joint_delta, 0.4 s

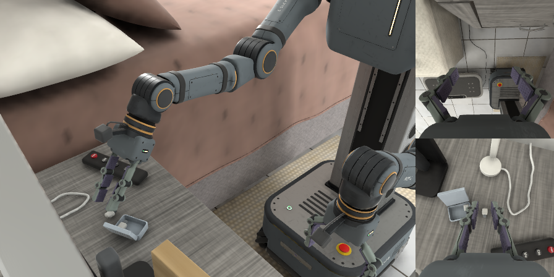R joints 53 -9 49 -3 -62 -7, 790 -108 735, 63 11 -77, 21 -98 3, 27. L joints 18 7 101 7 -113 1, 508 249 652, 8 0 -100, 0 -100 0, 106. Torso joints 504. Camera 980 445 1301, -50 -62 -61, -77 63 -1

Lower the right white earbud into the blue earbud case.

R498507498512503513500 L500500500499500500500
